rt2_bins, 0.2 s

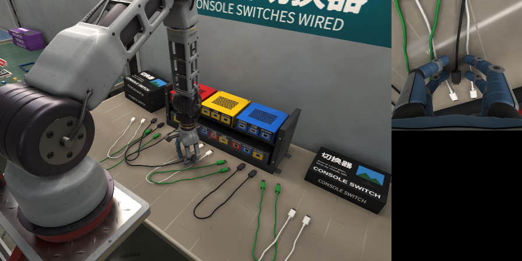R 639 49 818, 0 0 -100, 42 91 1, 28, tips 19 -22 147, 18 22 146, -18 25 147, -18 -25 146. Base. Camera 66 -386 1481, 66 46 -59, 58 -81 2

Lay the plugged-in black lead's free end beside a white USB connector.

0 130 121 143 128 128 133 199 128 128 128 128 128 128 128 128 128 128 128 128 128 128 128
